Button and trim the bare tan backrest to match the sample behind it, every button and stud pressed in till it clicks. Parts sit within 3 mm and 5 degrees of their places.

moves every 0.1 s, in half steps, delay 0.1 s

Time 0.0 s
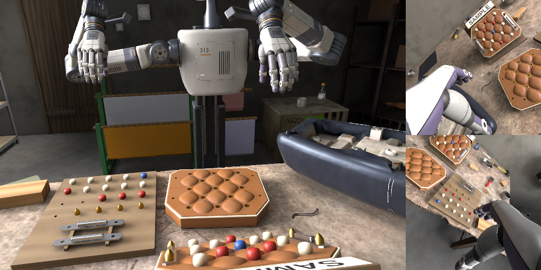C522 R420540477500600500512500401096t515488623i521606624m504606625r487607622l472604602e371542548 L542540435500600500488500599096t515512623i521394624m504394625r487393622l472396602e604525501

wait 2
Ri501500500r500489501l500498501
Ri502500500m501500500r500458494l502476507
Ri502500500m502500500r502437467l506446496
Rm502500500r503449447l507439468
Rr502477457l505461455
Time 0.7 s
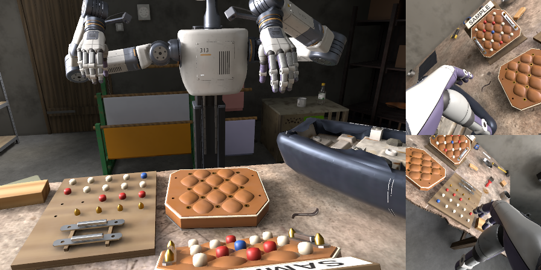C522 R420540477500600500512500401096t515488623i523605624m505606625r488562613l474577609e371542548 L542540435500600500488500599096t515512623i521394624m504394625r487393622l472396602e604525501

Rl501489465
Rr500500496l500500486
Rr500500498l501500497
Rr500500498l501500498 B500497506
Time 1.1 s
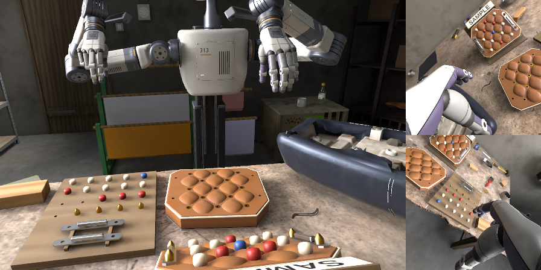C522 R420540477500600500512500401096t515488623i523606624m506606625r490539571l478538563e371542548 L542540435500600500488500599096t515512623i521394624m504394625r487393622l472396602e604525501

Rr500500498 B500491520
Rr500500498 B500483538
Rr500500498l500500499 B499475554
Rl500500499 B498471563
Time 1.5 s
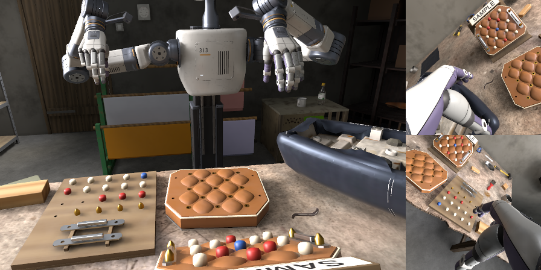C522 R423540472500600500517500402096t515488623i523606624m506606625r490539568l479538561e370542541 L547540437500600500483500599096t515512623i521394624m504394625r487393622l472396602e605525506

B497470564
Rr500501499l500501499 B497474557
B497480544
B497489526
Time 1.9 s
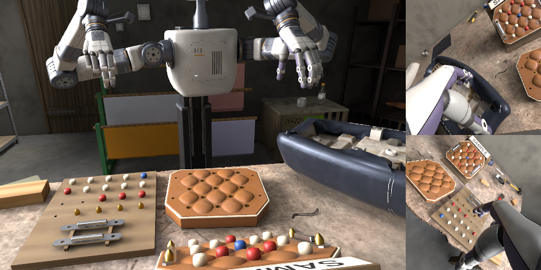C522 R432540458500600500534500406096t515488623i523606624m506606625r490539567l479539560e369542516 L560540445500600500466500594096t515512623i521394624m504394625r487393622l472396602e606525523

hold
hold
hold
hold
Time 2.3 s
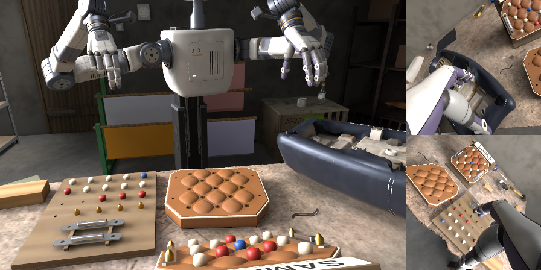C522 R435540456500600500539500408096t515488623i523606624m506606625r490540566l479539560e369542511 L564540448500600500462500592096t515512623i521394624m504394625r487393622l472396602e606525528

hold
hold
hold
hold
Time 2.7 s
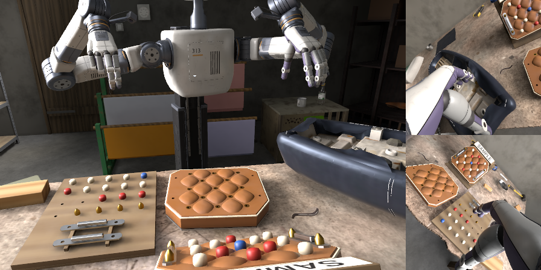C522 R435540455500600500538500408096t515488623i523606624m506606625r490540566l479539560e369542511 L564540448500600500462500592096t515512623i521394624m504394625r487393622l472396602e606525528

hold
Rt500505501i500493501m500494500 L517496523
Rt500512501i500485501m500488500 L533492550
Rt500512501i501486501m500488500 L554488577
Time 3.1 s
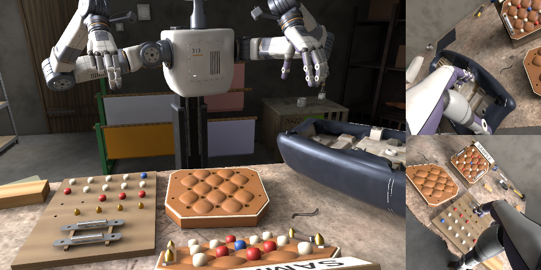C522 R435540455500600500538500408096t515489623i523604625m506605625r490540566l479539560e369542511 L565540449500600500462500592096t515512623i521394624m504394625r487393622l472396602e607525528

Rt500513500i501489500m500488500 L563486590
Rt500512500i500489500m500488500 L567484594
Rt500513500i500489500m500488500 L565484592
Rt500513500i500489500m500488500 L556486581e548498579
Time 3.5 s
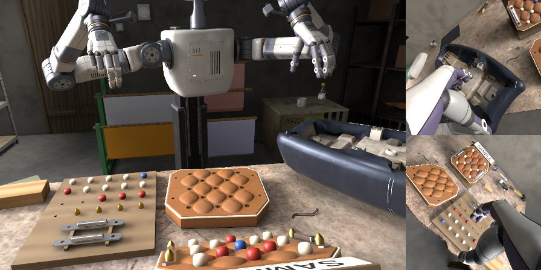C522 R435540455500600500538500408067t515505624i524586626m506589625r490540566l479539560e369542511 L576537465500600499462501592096t515512623i521394624m504394625r487393622l472396602e618527542

Rt500511500i500488500m500488500 L546490567
Rt500510500i500489500m500488500 L528494540
Rt500509500i500494500m500495500
Rt500502500i500497500m500495500
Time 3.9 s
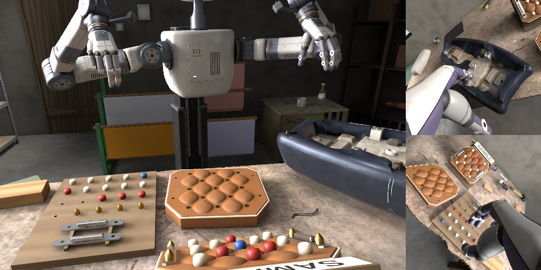C522 R435540456500600500538500408037t515520624i524571626m506573625r490540566l479539560e369542511 L586535479500600499462501592096t515512623i521394624m504394625r487393622l472396602e626527555

Rt500503500
Rt500502499i500497499m500497499r500500499
R500502500t500502500i500499500m500499500
R498508492500500498500t500507499i499496499m500496499l500500499
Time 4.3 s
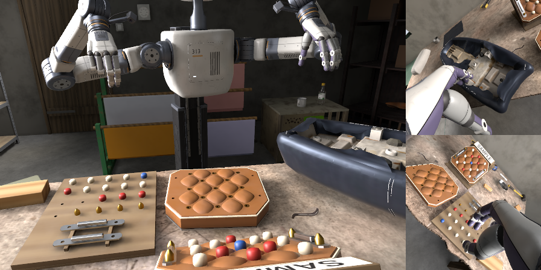C522 R435540455500600500538500408029t515524624i524568625m506568625r490540566l479539560e369542511 L586535478500600500462500592096t515512623i521394624m504394625r487393622l472396602e626527555

R497520478500500496500t500499500i500501500m500501500l501500500e508526494
R496534460500500494500t500499500m500501500e513538491
R501550446502500494500r500500501e519550483
R508566434502498494500e527560477
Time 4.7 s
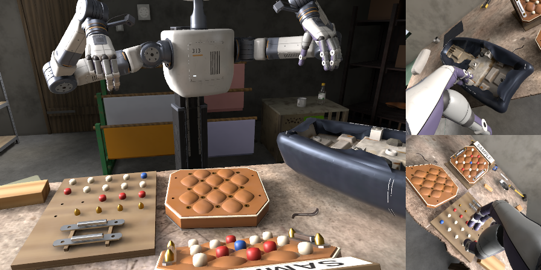C522 R435543451502600500539499408026t515526624i524567625m506568625r490540566l479539560e370546510 L586535479500600500462500592096t515512623i521394624m504394625r487393622l472396602e626527555

R518578429500496494500e538566472
R532588426500492496500e546572468
R546590428500490500500e552568463
R560590433498486504500e558562459
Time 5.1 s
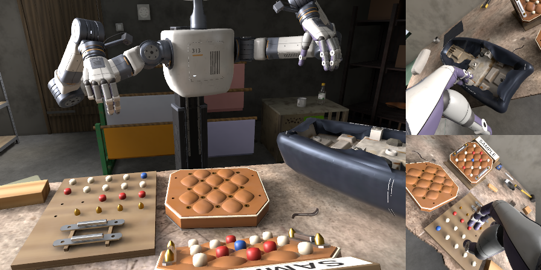C522 R438558438506600502541500409027t515525624i524568625m506568625r490540566l479539560e377559505 L586535479500600500462500592096t515512623i521394624m504394625r487393622l472396602e626527555

R567582444496486506500e558552461
R567570456496486506500e552542467
R558554467496488506500
R543536476496490506500
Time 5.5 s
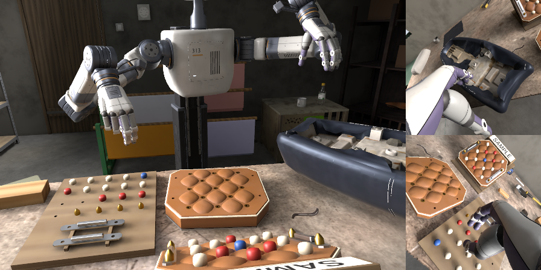C522 R450574426503600502549500413027t515525624i524568625m506568625r490540566l479539560e388569497 L586535478500600500462500592096t515512623i521394624m504394625r487393622l472396602e626527555

R527520487
hold
hold
R498498500500498500500
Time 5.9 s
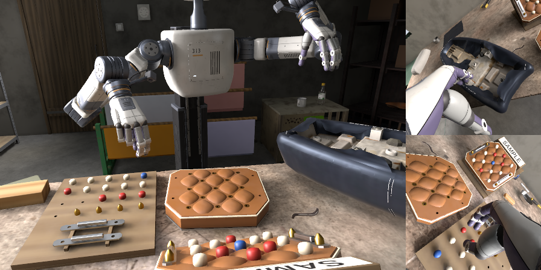C522 R456579423500600500553500415027t515525624i524568625m506568625r490540566l479539560e392572494 L586535478500600500462500592096t515512623i521394624m504394625r487393622l472396602e626527555

hold
R500500500500500500500 L500500500
R500516500
R500538500
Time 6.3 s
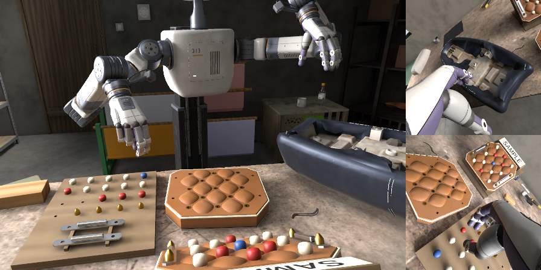C522 R456579423500600500554500416027t515525624i524568625m506568625r490540566l479539560e392571494 L586535479500600500462500592096t515512623i521394624m504394625r487393622l472396602e626527555

R500570500
R500592500
R500596500
R500580500
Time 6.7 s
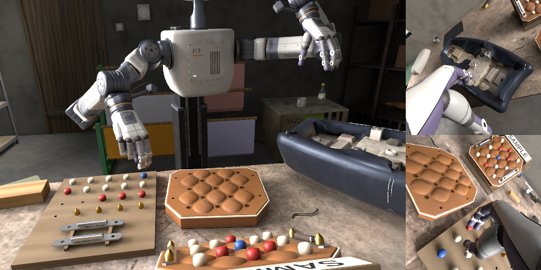C522 R456591423500600500554500416027t515525624i524568625m506568625r490540566l479539560e391576498 L586535479500600500462500592096t515512623i521394624m504394625r487393622l472396602e626527555

R500556500
R500532500
R500514500
hold
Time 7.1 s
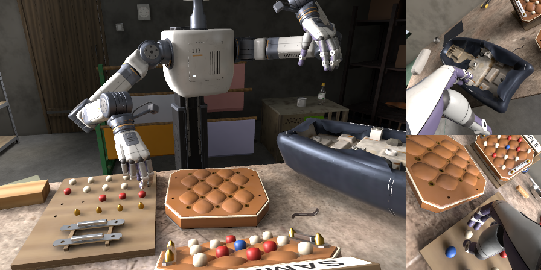C522 R456603423500600500554500416027t515525624i524568625m506568625r490540566l479539560e391580502 L586535479500600500462500592096t515512623i521394624m504394625r487393622l472396602e626527555

R500502500
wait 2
Rt500505500i500496500m500496500
hold
Ri500496500m500496500
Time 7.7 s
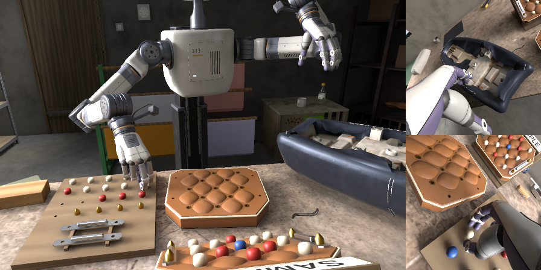C522 R456604423500600500554500416026t515526624i524567625m506568625r490540566l479539560e391580503 L586535479500600500462500592096t515512623i521394624m504394625r487393622l472396602e626527555

Rt500503500i500496500m500496500
Rt500503500i500496500m500496500
Rt500503500i500495500m500496500
Rt500503500i500495500m500495500
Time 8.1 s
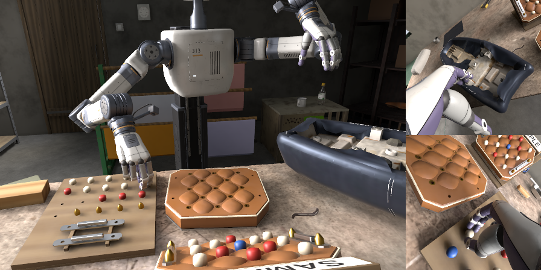C522 R456604423500600500554500416015t515531624i524562625m506562625r490540566l479539560e391580503 L586535479500600500462500592096t515512623i521394624m504394625r487393622l472396602e626527555

Rt500499500i499500500
Rt500501500i500499500m501500500
Rt500505499i499497499m500499499r500500499l500500499
R500498500i500497499m500500499r500500497l500500497
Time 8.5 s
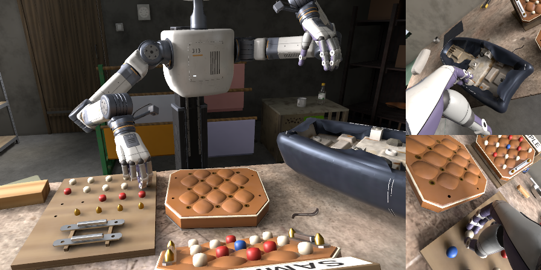C522 R456604423500600500554500416013t515531625i524560626m506559626r490540566l479539560e391580503 L586535479500600500462500592096t515512623i521394624m504394625r487393622l472396602e626527555

R500490500t500506499m500498499
R500476500i500497499r500500497
R502454498t501505499r500501498l500501498
R514438495r500501498
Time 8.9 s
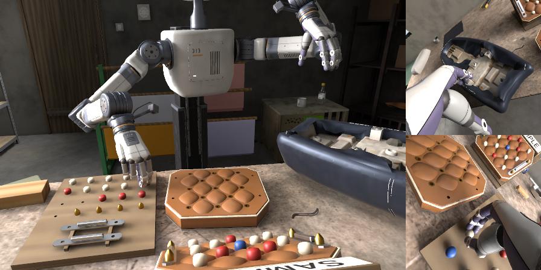C522 R456602423500600500554500416012t515533625i524559625m506559625r490540563l479539557e391579502 L586535479500600500462500592096t515512623i521394624m504394625r487393622l472396602e626527555

R539426482
R568434470
R593456455
R605482450
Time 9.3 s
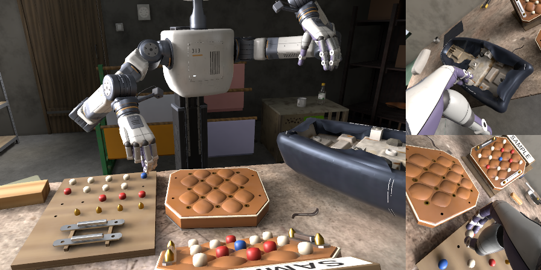C522 R463589420500600500554500416011t515533625i524559625m507559625r490541561l479540556e398576493 L585535479500600500462500592096t515512623i521394624m504394625r487393622l472396602e626527555

R611496448r500501499l500500499
R611498448t501506498i499496499m500497499r500501498
R611500448l500500499
R609500448
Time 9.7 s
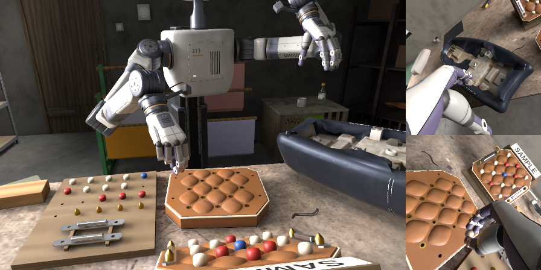C522 R484586410500600501554501416011t515533625i524559625m507559625r490541561l478540555e418576480 L586535479500600500462500592096t515512623i521394624m504394625r487393622l472396602e626527555

R609504448l501500499
R609508448
R607514450
R601518453
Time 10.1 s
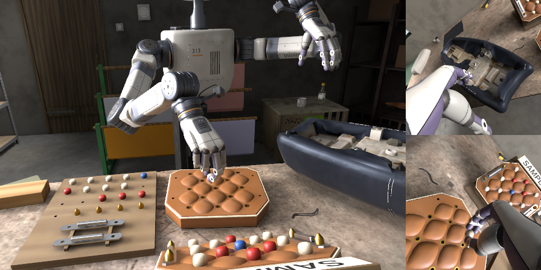C522 R505587400500600501554501416011t515533624i524559625m507559625r490542560l479540554e439571473 L586535479500600500462500592096t515512623i521394624m504394625r487393622l472396602e626527555

R580522462
R556522473
R527514485
hold
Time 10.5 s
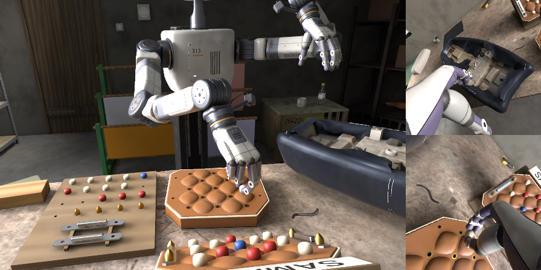C522 R522590392500600501554501416011t515533624i524559625m507559625r490542560l479540554e456565470 L586535479500600500462500592096t515512623i521394624m504394625r487393622l472396602e626527555

hold
hold
hold
hold
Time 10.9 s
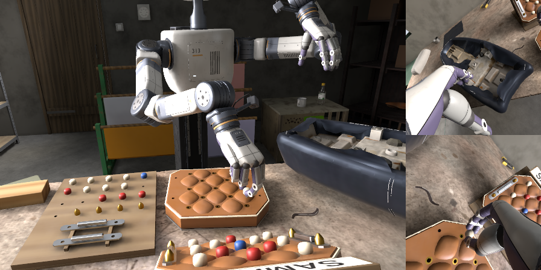C522 R523591391500600500554500416011t515533624i524559625m507559625r490542560l479540554e457565470 L586535479500600500462500592096t515512623i521394624m504394625r487393622l472396602e626527555

R500512500
R500522500
R502528500
R502522500
R502518500
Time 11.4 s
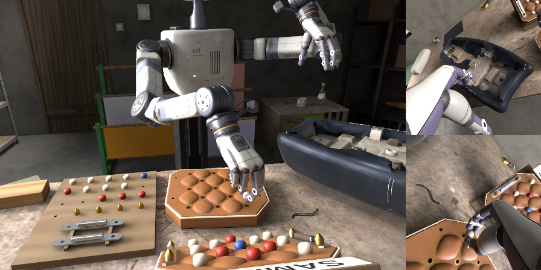C522 R523594391500600500554500416011t515533624i524559625m507559625r490542560l479540554e457566471 L586535479500600500462500592096t515512623i521394624m504394625r487393622l472396602e626527555

R500514500
R500514500
R500512500
R500508500
